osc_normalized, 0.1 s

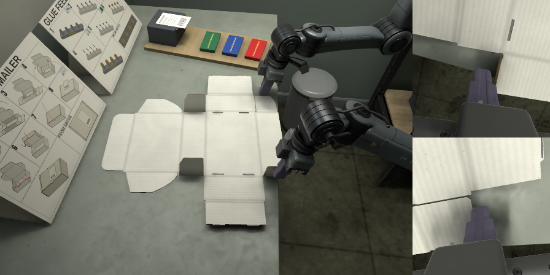R 472 -186 14, 17 -2 -98, -5 -100 1, 0. L 488 171 68, 25 0 -97, -5 -100 -1, 0. Base. Camera 689 629 791, -2 -63 -78, -100 3 0

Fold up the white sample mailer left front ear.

[0.000, 0.000, 0.000, 0.000, 0.000, 0.000, 0.99, -0.005, -0.089, -0.043, 0.000, 0.000, 0.000, 1.00, 0.000, 0.000, 0.000]
